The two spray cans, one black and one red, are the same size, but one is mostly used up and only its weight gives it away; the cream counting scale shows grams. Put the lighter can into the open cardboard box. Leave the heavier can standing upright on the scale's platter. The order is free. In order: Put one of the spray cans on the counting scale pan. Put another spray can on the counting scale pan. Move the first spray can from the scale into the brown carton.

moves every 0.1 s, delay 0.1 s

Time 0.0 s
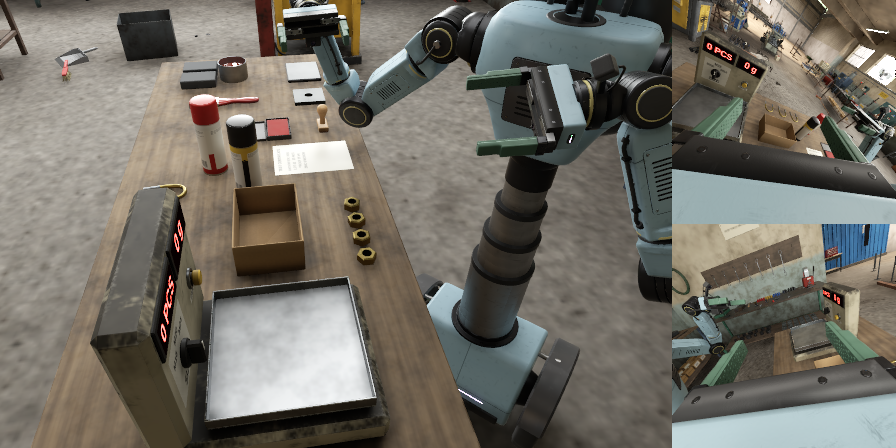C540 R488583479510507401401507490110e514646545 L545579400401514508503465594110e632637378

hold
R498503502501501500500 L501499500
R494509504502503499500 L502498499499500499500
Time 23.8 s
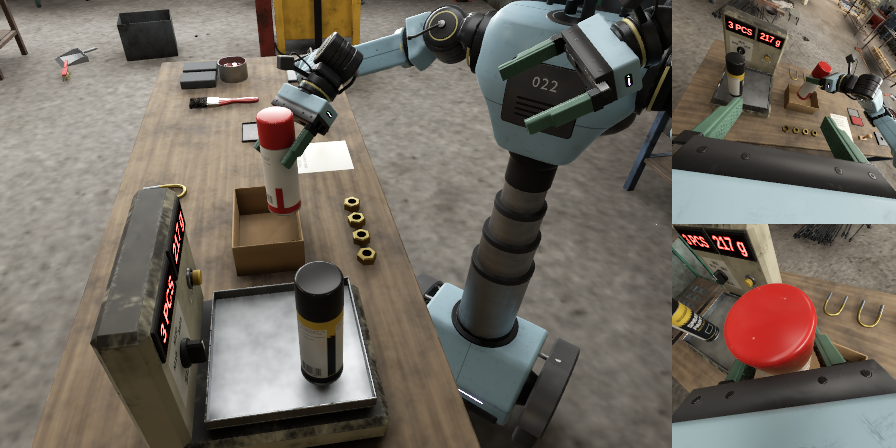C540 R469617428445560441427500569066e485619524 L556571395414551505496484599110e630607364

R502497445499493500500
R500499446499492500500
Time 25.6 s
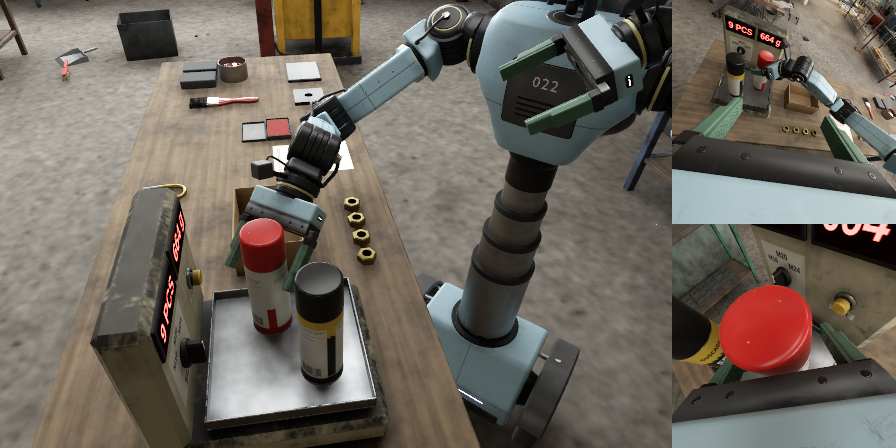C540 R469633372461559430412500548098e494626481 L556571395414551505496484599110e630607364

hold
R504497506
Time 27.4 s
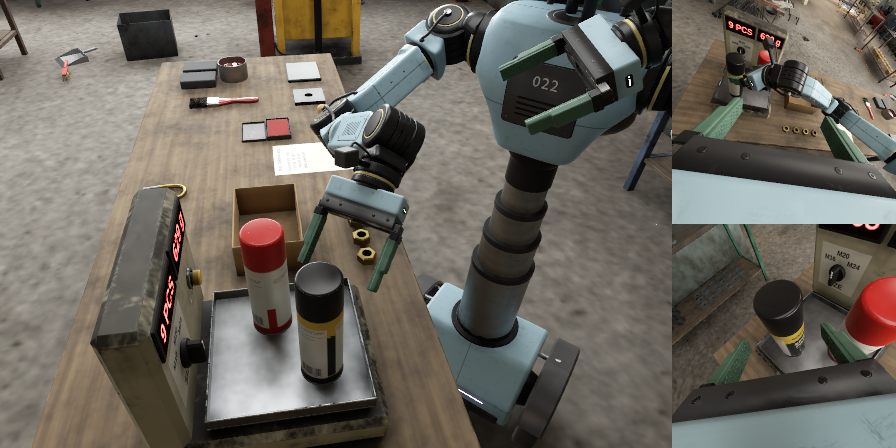C540 R498622362462560430412500547098e500621465 L556571395414551505496484599110e630607364

R495508492
R491514485e503498495
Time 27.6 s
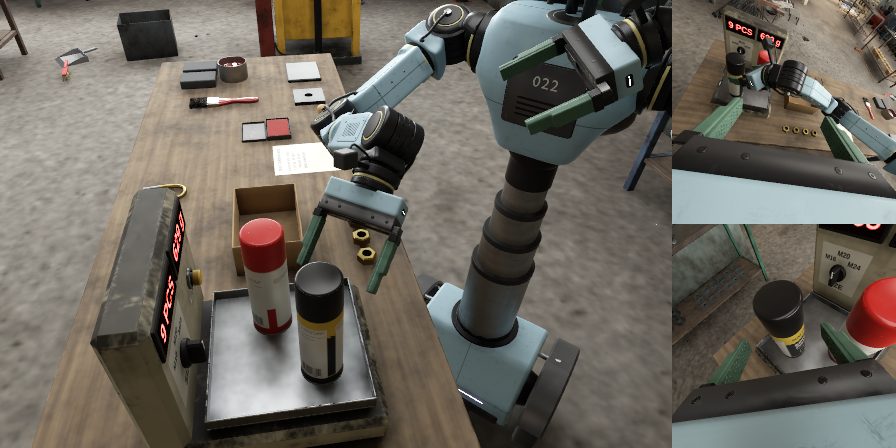C540 R498623361462560430412500547098e500621465 L556571395414551505496484599110e630607364

R489518480500501499500e501492493
R489518480e503493492
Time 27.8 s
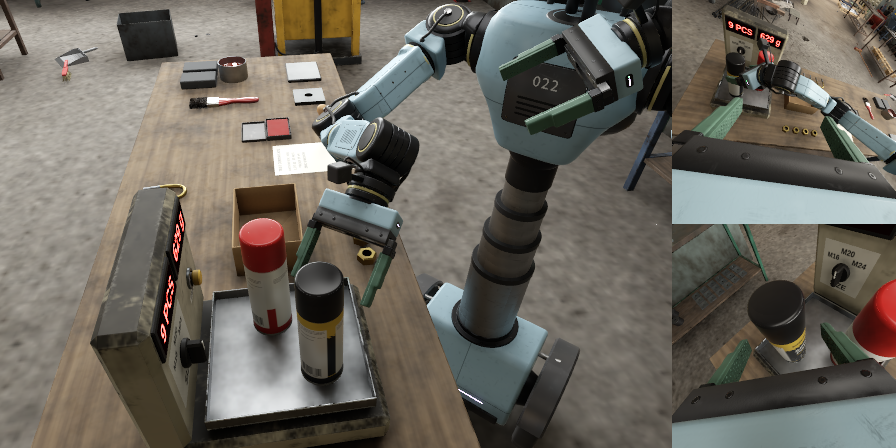C540 R495626357462560430412500547098e501620464 L556571395414551505496484599110e630607364

R490516483
R493511488
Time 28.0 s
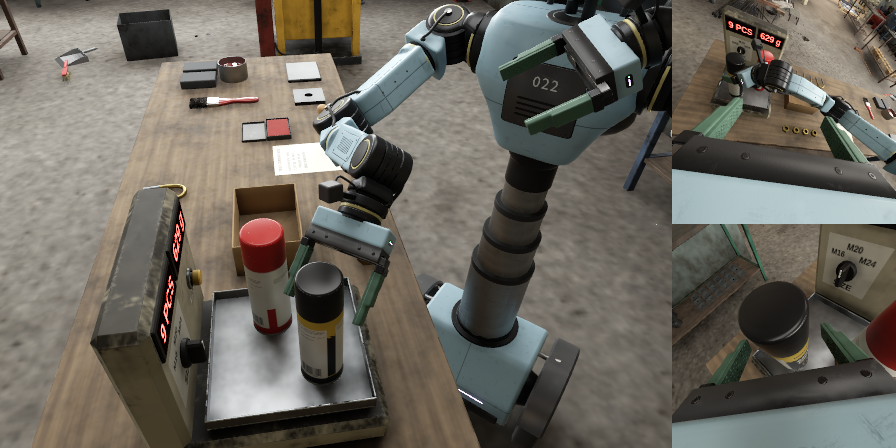C540 R493630353462561430412500548098e501619462 L556571395414551505496484599110e630607364

R496507493
R498503497
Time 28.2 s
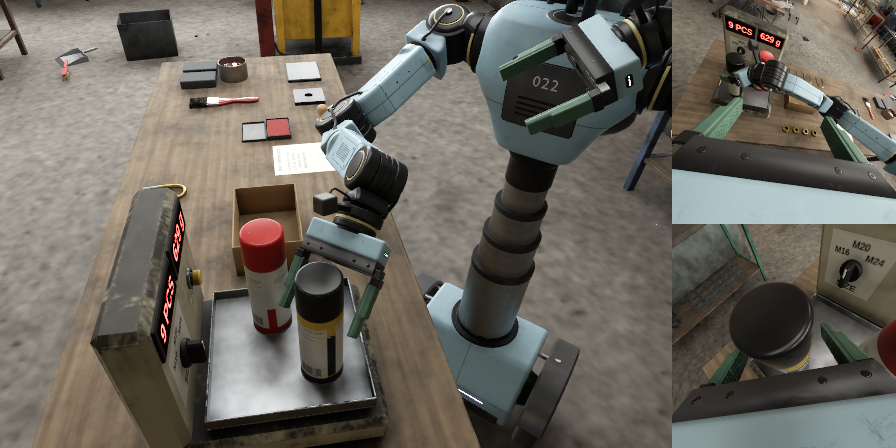C540 R491632350462561430412500548098e503618460 L556571395414551505496484599110e630607364

hold
hold
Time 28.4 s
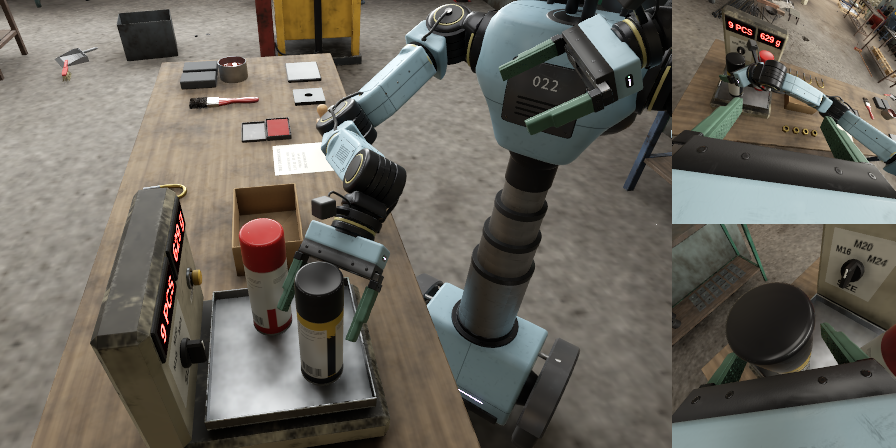C540 R491633350462561430412500548098e503618460 L556571395414551505496484599110e630607364

R500500500500500500460
R500500500500500500460
R500500500500500500460
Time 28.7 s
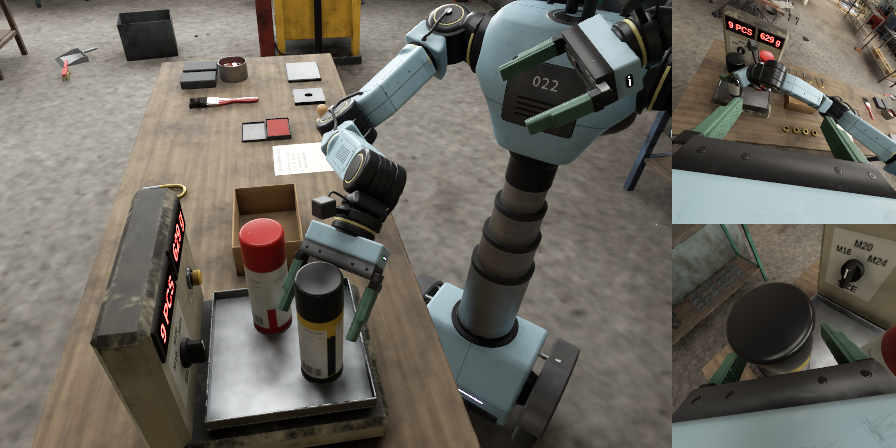C540 R491633350462561430412500548097e503618460 L556571395414551505496484599110e631607364

hold
hold
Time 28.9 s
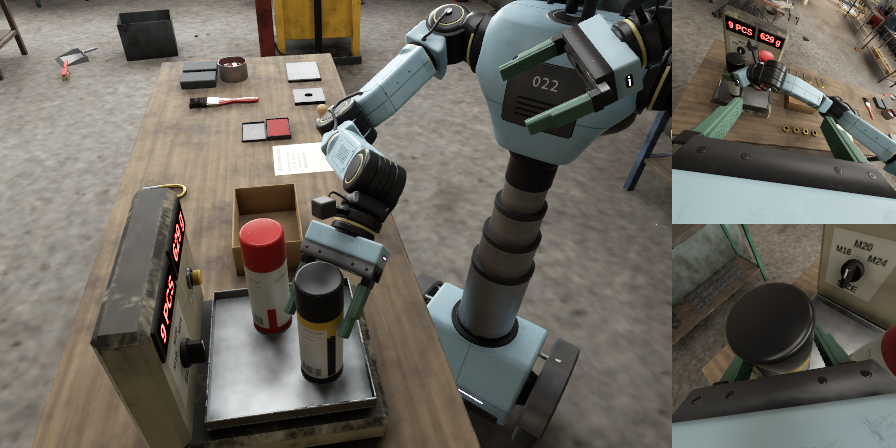C540 R491633350462561430412500548068e503618460 L556571395414551505496484599110e631607364

hold
hold
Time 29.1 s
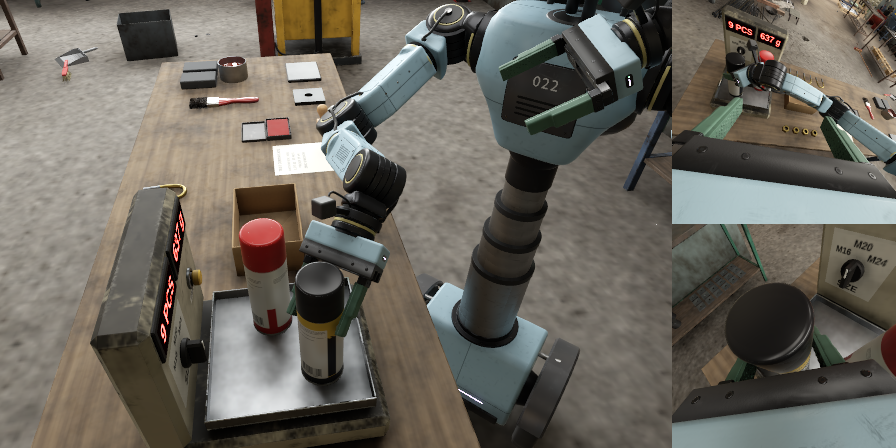C540 R491633350462561430412500548065e503618460 L556571395414551505496484599110e631607364

hold
R501493501
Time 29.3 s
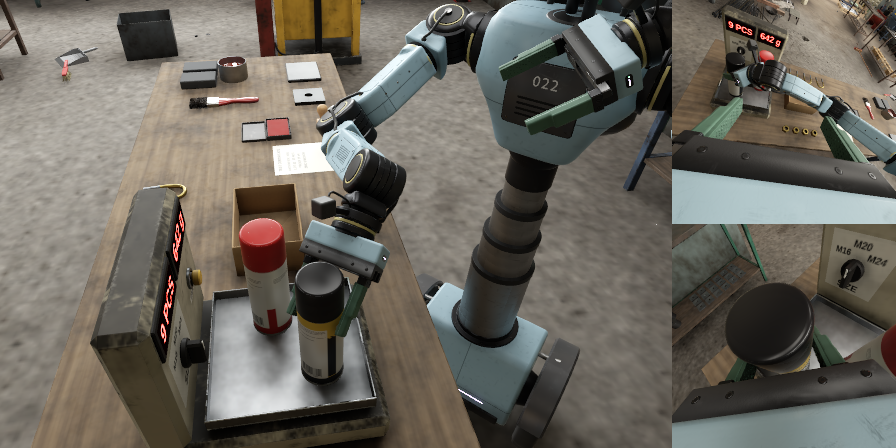C540 R491633350462561430412500548065e503618460 L556571395414551505496484599110e631607364

R501484503
R503472511
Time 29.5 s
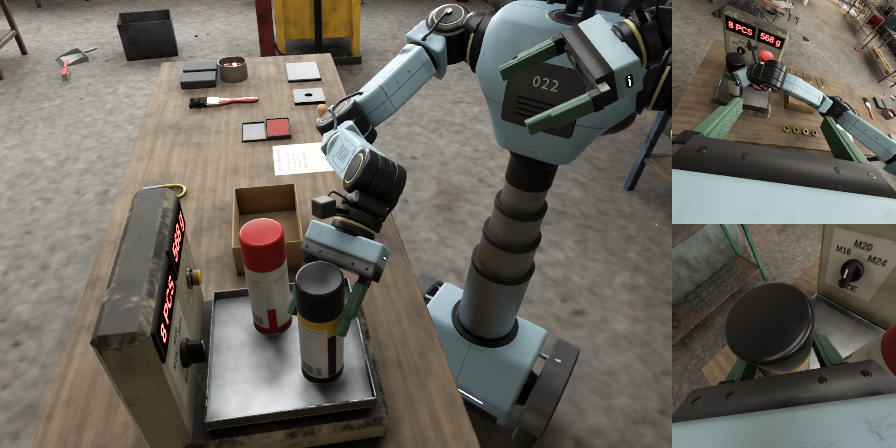C540 R491632350462561430412500548065e503618460 L556571395414551505496484599110e631607364

R506466521
R509470534
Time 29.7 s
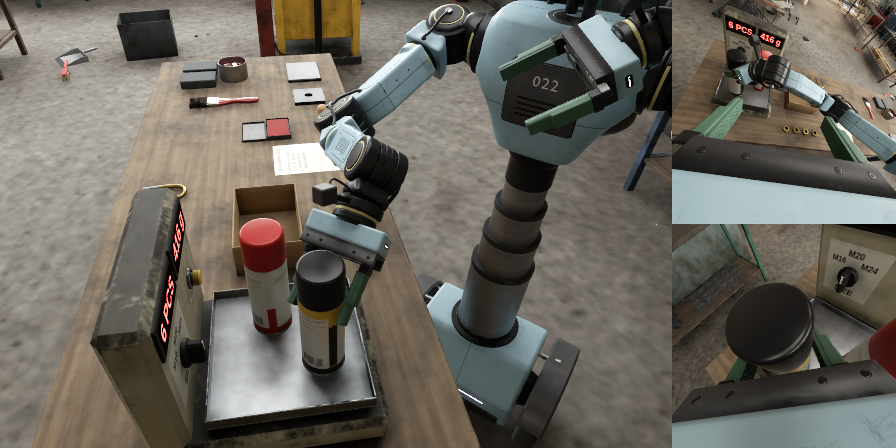C540 R492627352462561430412500548065e502616461 L556571395414551505496484599110e630607364

R510478544
R503485550
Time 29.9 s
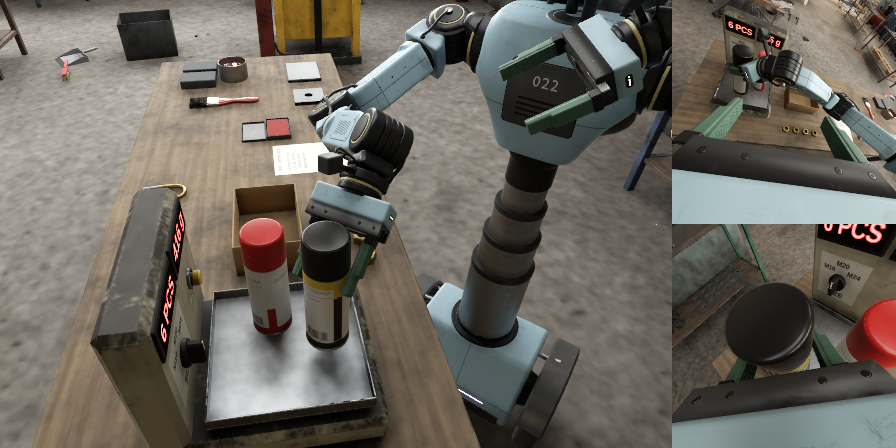C540 R494620359462561430412500548065e498615464 L556571395414551505496484599110e630607364

R495490551
R485493550500499501500
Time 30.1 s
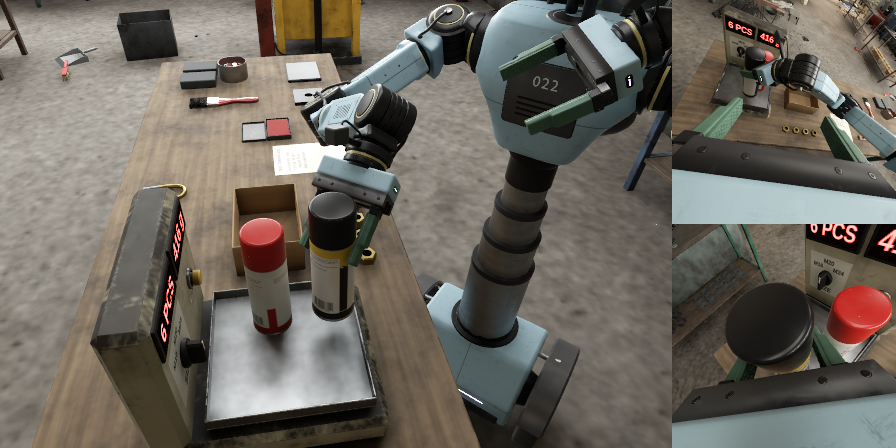C540 R495616370462560430412500548065e494616471 L556571395414551505496484599110e631607364

R478496549
R474498548
